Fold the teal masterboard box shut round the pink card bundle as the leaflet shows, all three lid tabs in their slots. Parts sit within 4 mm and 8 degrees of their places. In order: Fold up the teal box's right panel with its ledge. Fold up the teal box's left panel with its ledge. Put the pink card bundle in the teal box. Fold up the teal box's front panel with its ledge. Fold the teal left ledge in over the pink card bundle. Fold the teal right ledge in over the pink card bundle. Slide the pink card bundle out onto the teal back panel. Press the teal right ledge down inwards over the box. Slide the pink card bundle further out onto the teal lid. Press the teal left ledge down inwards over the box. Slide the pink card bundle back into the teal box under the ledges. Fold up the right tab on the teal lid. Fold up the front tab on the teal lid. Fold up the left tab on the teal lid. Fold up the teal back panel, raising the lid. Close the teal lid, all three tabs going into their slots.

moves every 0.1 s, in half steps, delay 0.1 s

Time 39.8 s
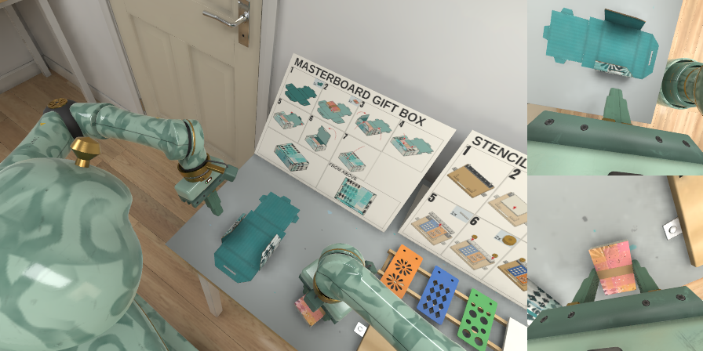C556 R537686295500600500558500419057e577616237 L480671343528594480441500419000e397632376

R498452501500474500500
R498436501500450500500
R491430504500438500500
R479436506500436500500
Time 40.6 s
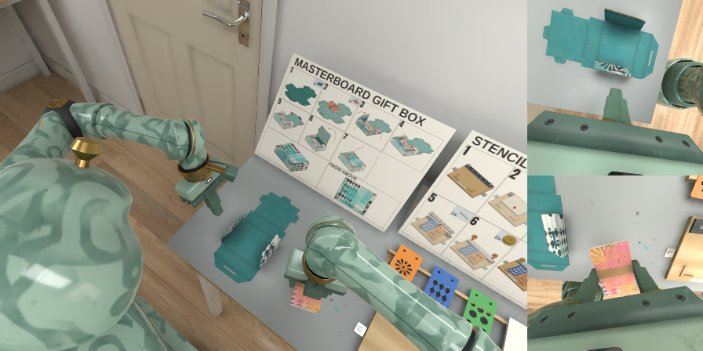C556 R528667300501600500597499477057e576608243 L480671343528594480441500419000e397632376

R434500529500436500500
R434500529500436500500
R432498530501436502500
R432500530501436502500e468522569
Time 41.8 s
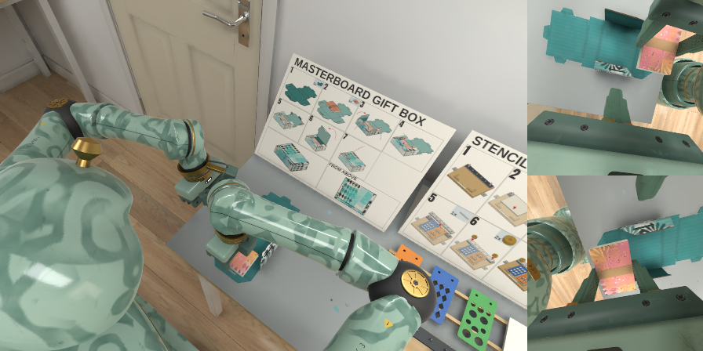C556 R490673317500600500558500582057e555618284 L480671343528594480441500419000e397632376

R499500498
hold
R500502500
R504518498e499522498
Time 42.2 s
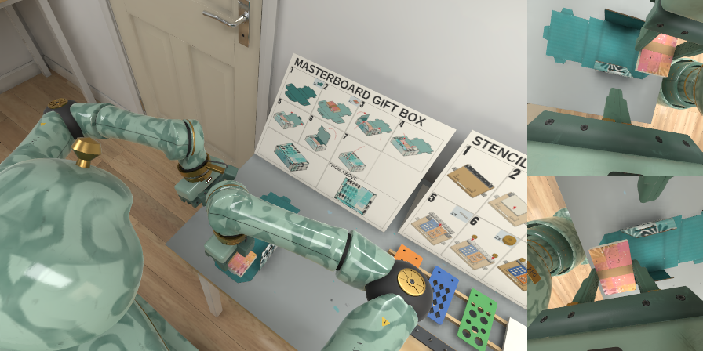C556 R490673317500600500558500581057e554619284 L480671343528594480441500419000e397632376

R506534498e501536493
R506544500500502500500e501540493
R507542506e500536494
R516530519e500528494
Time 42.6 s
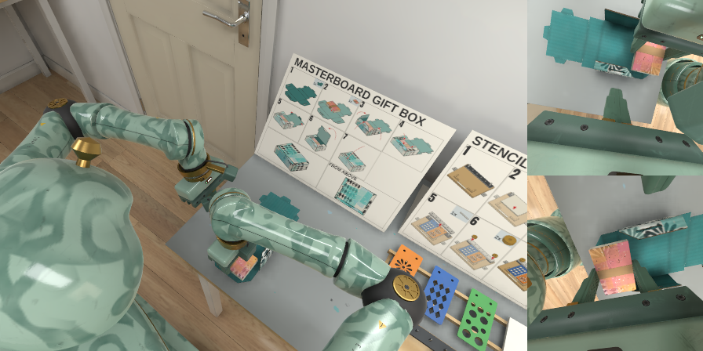C556 R491682318500600500559500581057e555627283 L480671343528594480441500419000e397632376

R527516534 L498498496501500502500
R532508541 L488504487504500505500
R531504544 L478508477506500509500
R526502537 L473508470506500510500
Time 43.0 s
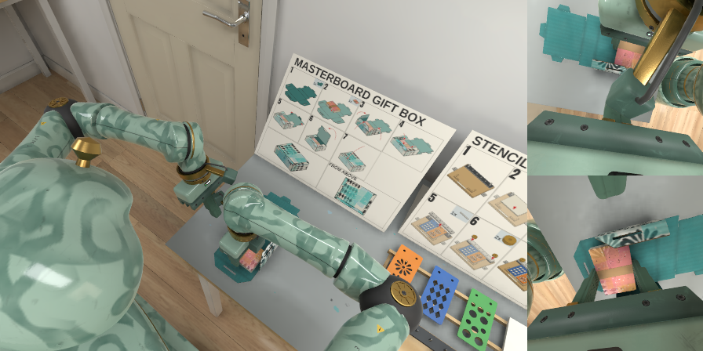C556 R498684326500600499559500581057e555630282 L478672341525595482441500419000e398631377

R520502528 L475510469508500510500
R512504514 L475510469508500510500
R504506505501500497511 L476512469507500512500
L478512468507500512500
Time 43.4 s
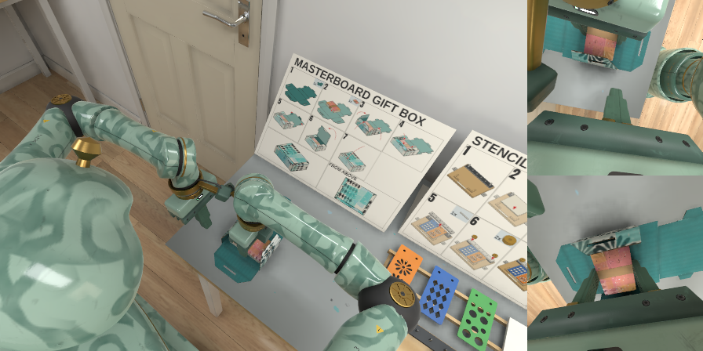C556 R500685330501600500559500581067e554631282 L473674335518598487441500419000e401629377

R499500498500500500500 L480514467506500510500
R499492498 L481516469508500510500
R500482500 L482516466507500512500
R500472500 L485518467507500512500
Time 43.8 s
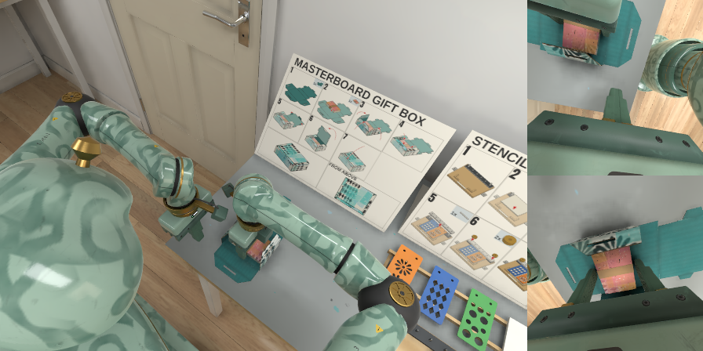C556 R500685330501600500559500581068e554630282 L469677329512599492441500419000e405628377

R500468500502500504460 L489516468506500510500
R505478502511500517460 L508514462506500509500
R510490504521500530460e540554438 L528508456503502507500e576502486
R517498506526500537472e541574421 L541506453501500508500e582502479
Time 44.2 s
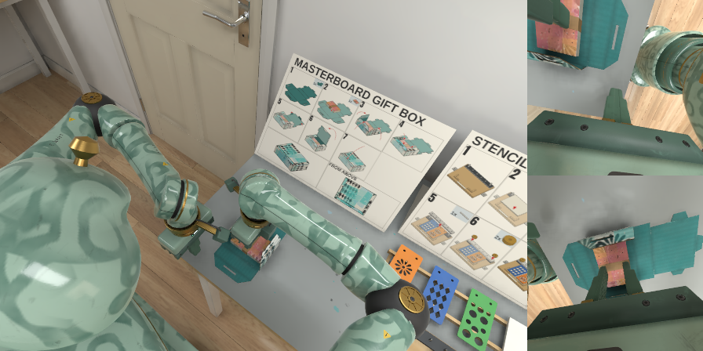C556 R501680331493600505559500581027e557628280 L469680321505600496441500419000e415627376

R518498508528500538500 L540508456501500508500
R516498507528500538500 L535516460500500506500
R513500505528500536500 L529524465500500506500
R510508504518500523500 L517524478
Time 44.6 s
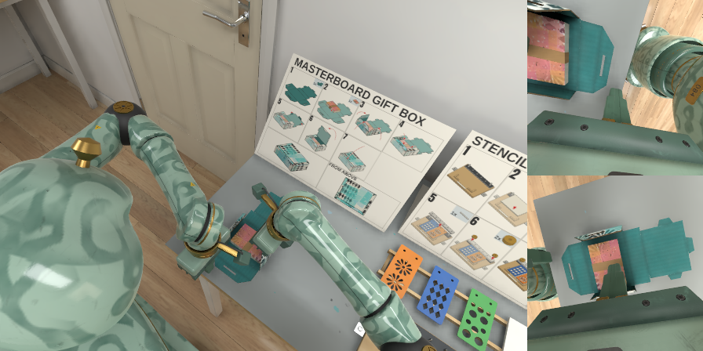C556 R504679332466591524559500581000e564643263 L477683312499600497441497419000e431627371

R504514500 L505518491
R498518501 L500514500
R497518499500500500500 L500510500
R499514498
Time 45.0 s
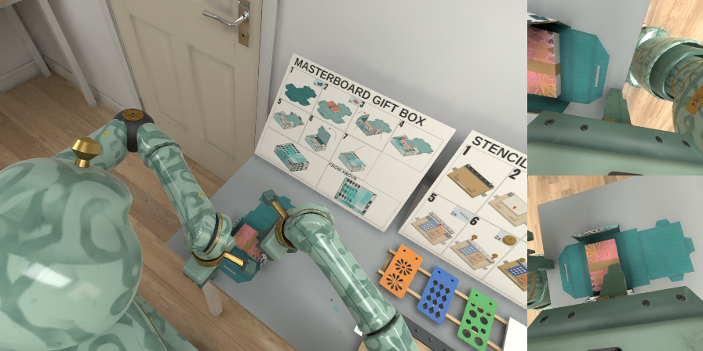C556 R505681333460587530559499581000e564649256 L479687311498600497441497419000e435630369

hold
hold
L506504504
L513502510
L518500517
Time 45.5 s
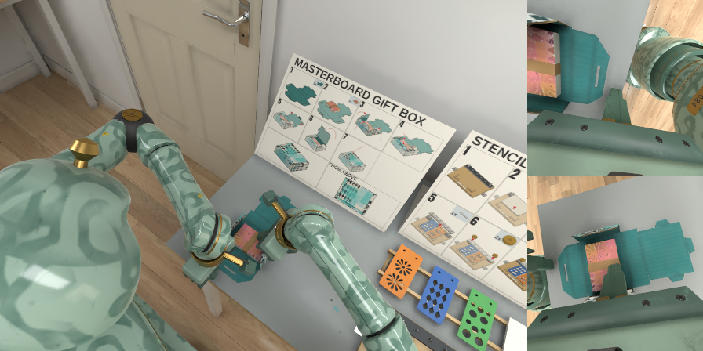C556 R505681333460586530559499581000e564649256 L479687311498600497441496419000e435630369

L515500515
L508500510
hold
L502498506503498497500
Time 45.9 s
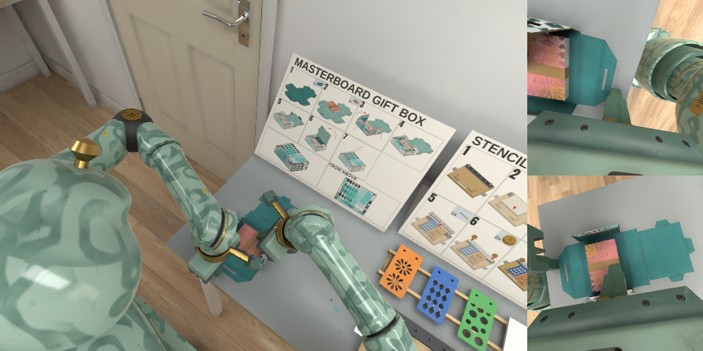C556 R505681333460586530559499581000e564649256 L481687313497600497441496419000e435630369

L502494506505498496500
L504490505511500491500
L504488505519500488500e512486497
L505486507522500485500e517480495
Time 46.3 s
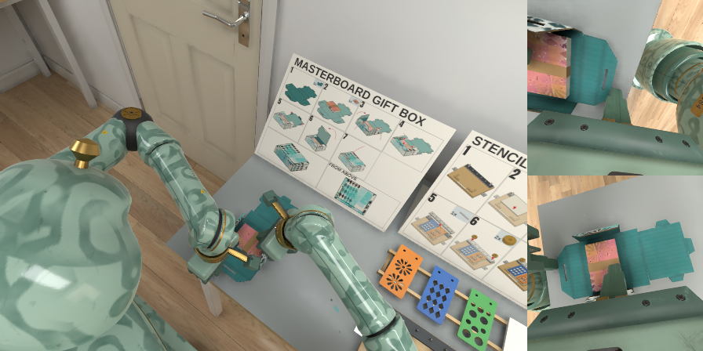C556 R505681333460586530559499581000e564649256 L481686313500600500442500419000e435629369

L505488507524500484500e519474494
L505488507524500484500
L506486509522500485500
L509488511516500487500
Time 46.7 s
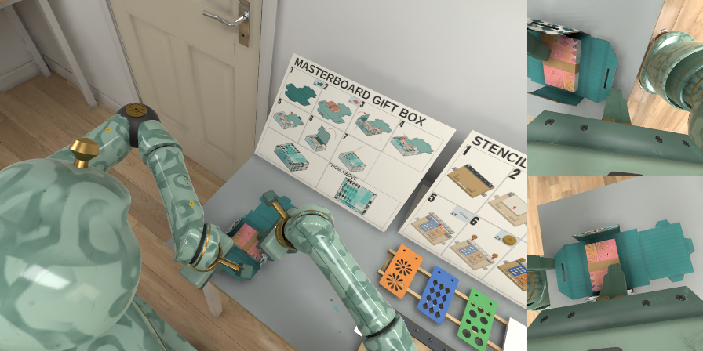C556 R505681333460586530559499581000e564649256 L481683313511598516443519420000e440624368

L510492513511500491500
L514498518497500497500
L515504520482502503500
L515508520473502507500
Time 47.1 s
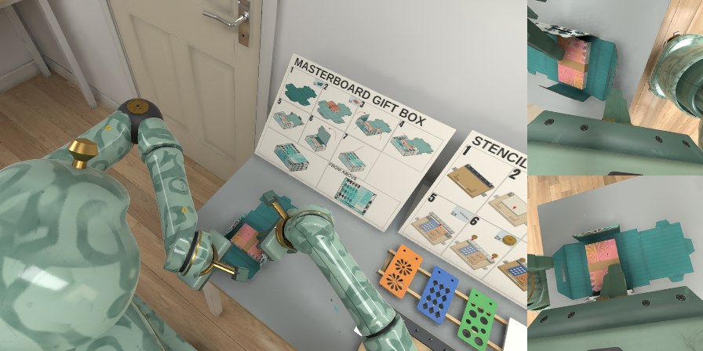C556 R505681333460586531559499581000e564649256 L483681315517596521444527422000e440621367

L511508517470502506500
L511514515475502502500
L508518514482502499500
L506516510490500497500
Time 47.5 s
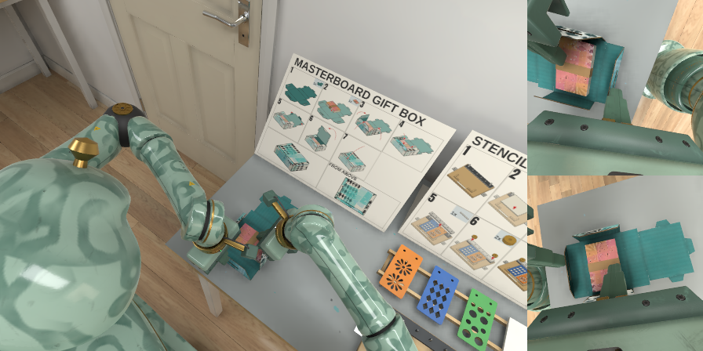C556 R505681333460586530559499581000e564649256 L485683319514599502442510419000e430629371

L505516507497500497500
L502510504499500498500
L500504500
L495492493502500499500e504500500
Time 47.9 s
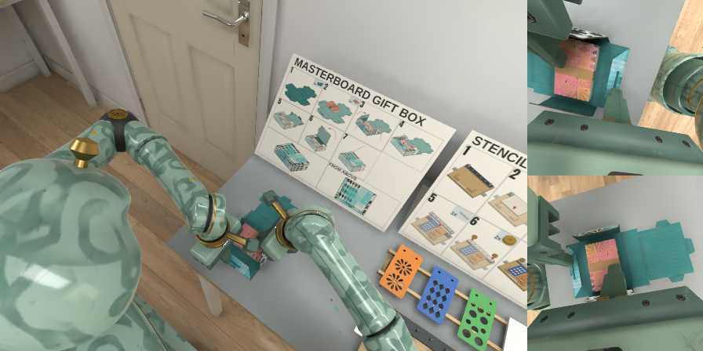C556 R505681333460586530559499581000e564649256 L486686320515599498442507419000e426634372

L488486486504500500500
L482490477506500504500
L481498473505498507500
L488500481504498505500
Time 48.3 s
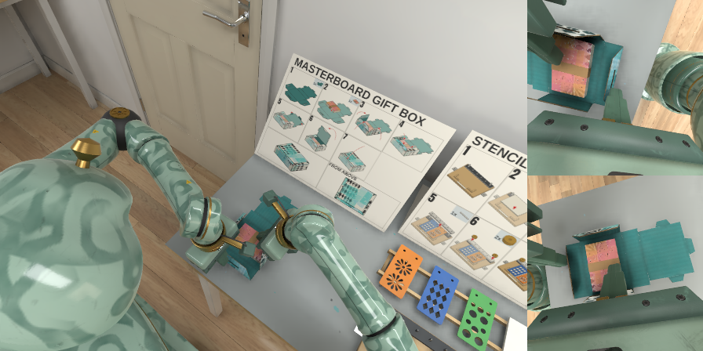C556 R505681333460586530559499581000e564649256 L484684317515599500442509419000e429632372

hold
hold
L500500500
hold
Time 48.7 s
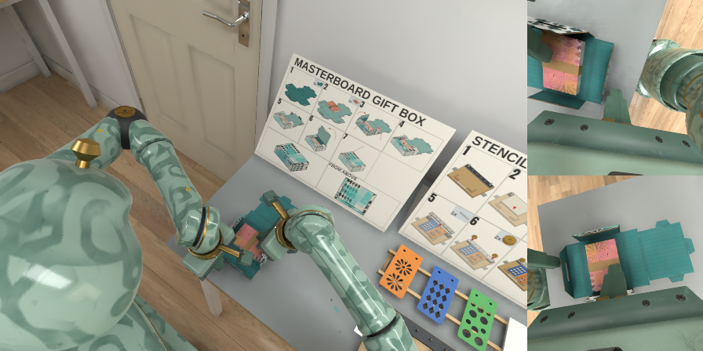C556 R505681333460586530559499581000e564649256 L482684315513599503442509419000e431630371

hold
L503506503497500503500
L505512507495500509500
L507512508491500510500
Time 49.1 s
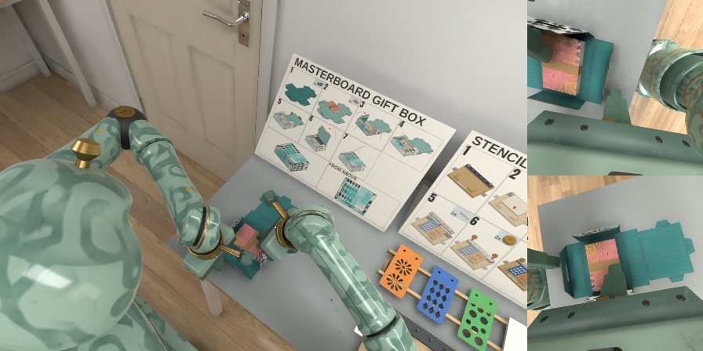C556 R505681333460586530559499581000e564649256 L483685315511599501442507419000e431631371

L508508510490500508500
L506504510491500506500
L505502507
L504498505498500501500
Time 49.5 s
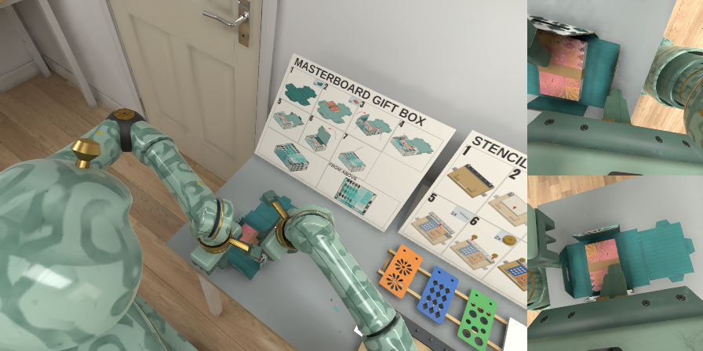C556 R505681333460586530559499581000e564649256 L484686317505600496442499419000e430632371

hold
L504494505502500499500
L504490505505500496500
L505486507509500494500
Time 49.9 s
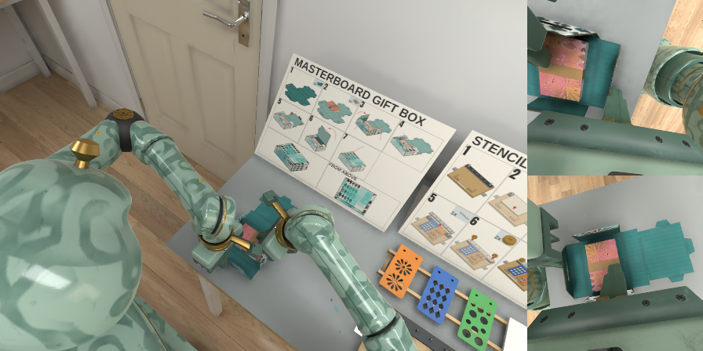C556 R505681333460586530559499581000e564649256 L484686317504600494441498419000e430632371

L506484509511500491500
L508484510514500486500
L510486513513500479500
L513488516509500479500
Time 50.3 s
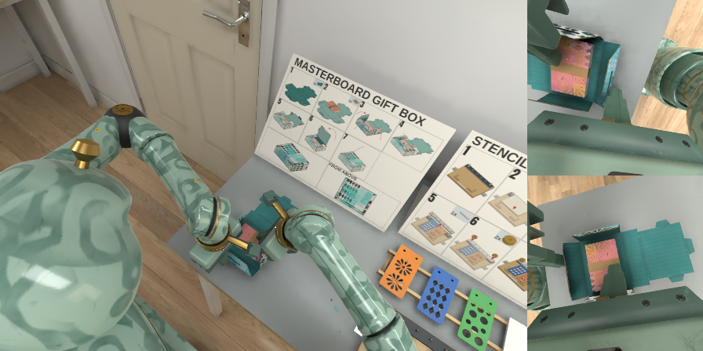C556 R505681333460586530559499581000e564649256 L485683318512599502442509419000e430629372

L515488522503502481500
L517492526494502485500e460528508
L517498526487502488500e453536506
L516502524480502493500e454534504
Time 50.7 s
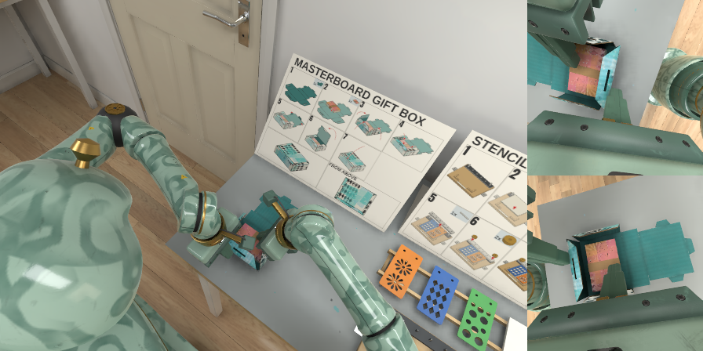C556 R505681333460586530559499581000e564649256 L488680322523597502442516420000e425632373

L515502522480502498500
L511504517480500504500
L508504510483498507500
L504502505491500506500
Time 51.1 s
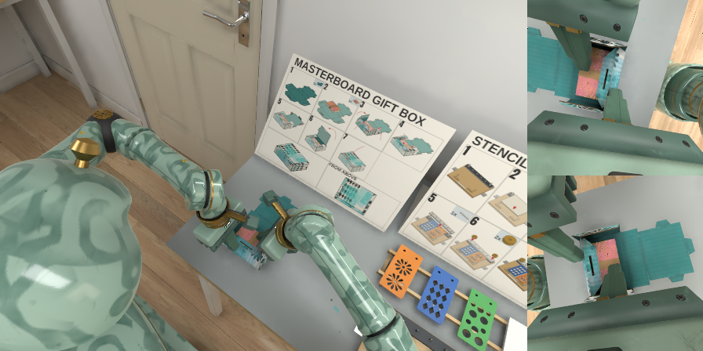C556 R505681333460586530559499581000e564649256 L490681326525596488441505419000e418637374

hold
hold
L497492499503500497500
R499516498 L492482497507500495500
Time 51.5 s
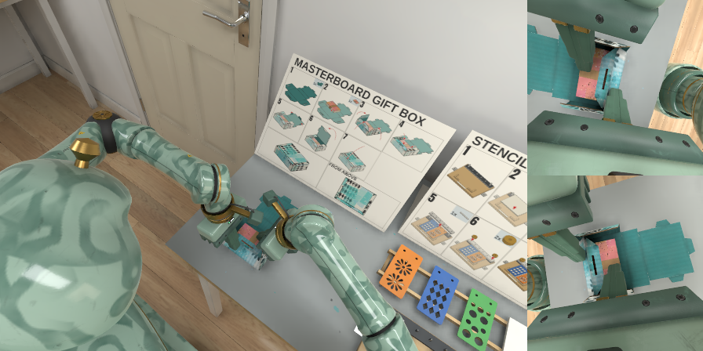C556 R505681333460586530559499581000e564649256 L491681327522596484441500419000e418637373

L491474493509500494500
L490470491509500496500
L490462497504500500500
L493456509500500506500
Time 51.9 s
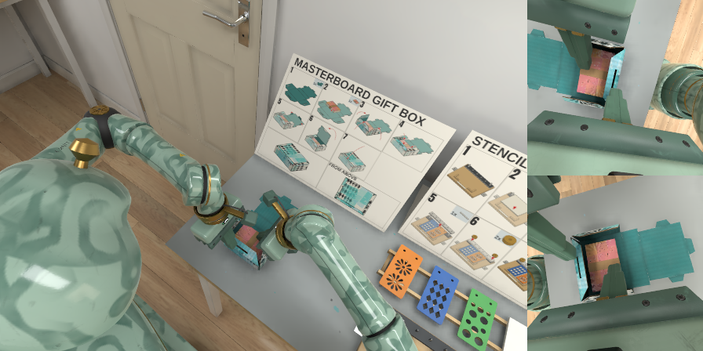C556 R505681333460586530559499581000e564649256 L489676325526596489441506419000e418633375

L496464528499500509500
L498476544499500509500
L501488551499500509500
L506496552501500508500
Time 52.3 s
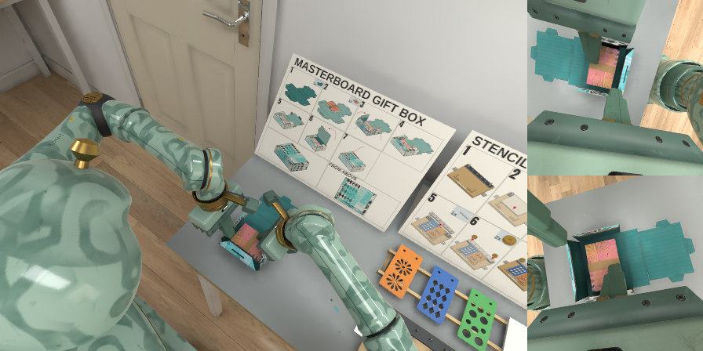C556 R505681333459586530559499581000e564649256 L488669332520597489441503419000e416625376

L516510543501500508500
L524520531501500508500
L519526516
L510528503501500502500
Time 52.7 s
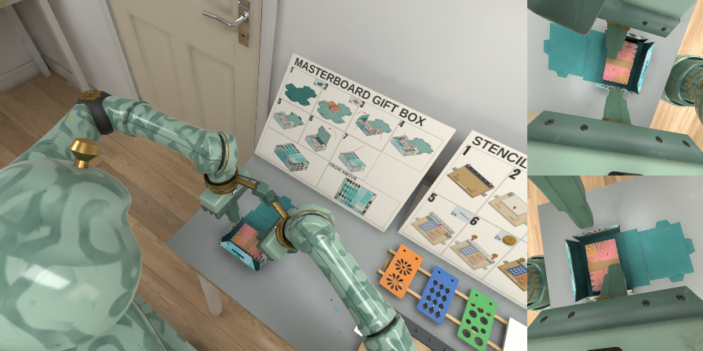C556 R505681333460586530559499581000e564649256 L491671339515598489441500419000e418625376

L507524495501500502500e510522494
L510518494503500503500
L512518493503500501500
L512518493499498498500
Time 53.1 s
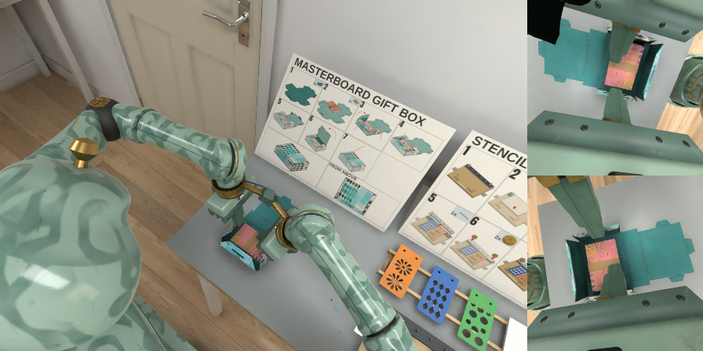C556 R505681333460586530559499581000e564649256 L493675339513599490441500419000e421629375

L509518494
L503516497
L499512503499500498500
L491510506497500497500
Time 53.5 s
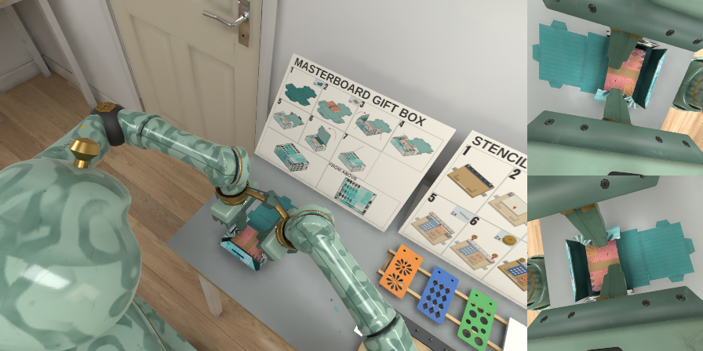C556 R505681333459586530559499581000e564649256 L495679338514599490441500419000e422631374

L489508509495500493500
L487508510494500491500
L490508508492500490500
L495508504491500489500
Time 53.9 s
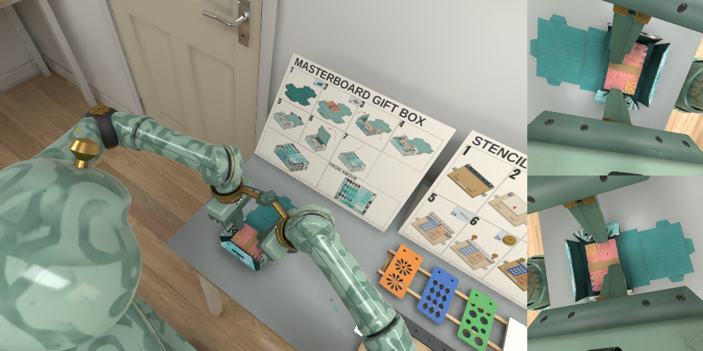C556 R505681333459586530559499581000e564649256 L492681339518598488441500419000e416634374

L498506501494500490500
L502502499494500491500
L504500498496500495500
L504498498
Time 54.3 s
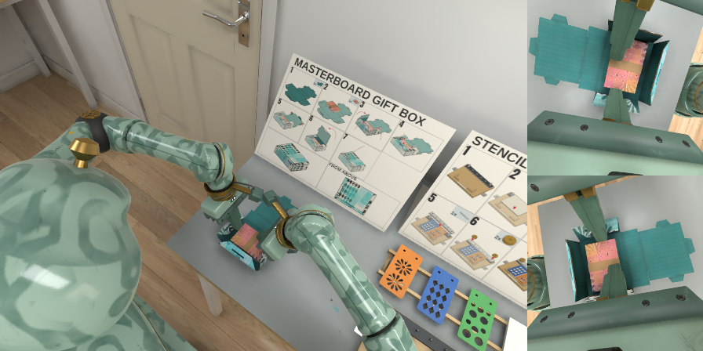C556 R505681333460586530559499581000e564649256 L492682340525595482441500419000e411638374

L505494496502500504500
R499514498 L509488494506500509500
R499502498 L510482494502500504500
R500486500 L512480493494500491500
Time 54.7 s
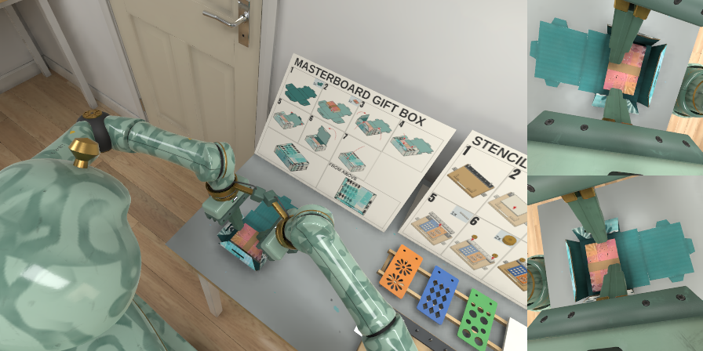C556 R505681333460586530559499581000e564649256 L493680339523596483441500419000e414637374

R500468500 L513480490488500481500
R499456498 L513482488485500478500
R498462494495500493500 L514490488489500483500
R500470494491500489500 L515498489494500490500
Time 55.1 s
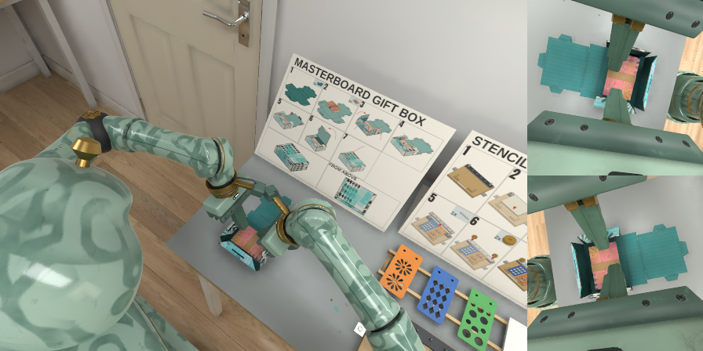C556 R505676333460587529559500581000e565646257 L496676337532592477441500419000e411639374

R501476491489500485500 L513506490495500493500
R504478488489500485500 L510510492495500493500
R507480484487500484500 L506514493495500493500
R512484482487500484500 L505516496495500493500
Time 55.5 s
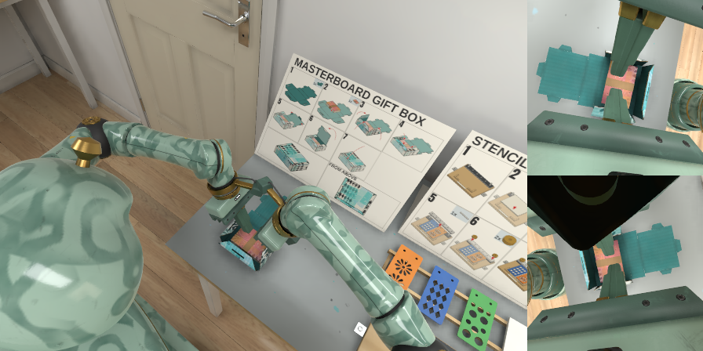C556 R506671331469592523559499581000e566637262 L499677335538588473441500419000e411642373

R516490481489500485500 L502516499
R518498480489500485500 L499516498
R518508482488500486500 L499518498
R514516486488502486500 L499518498
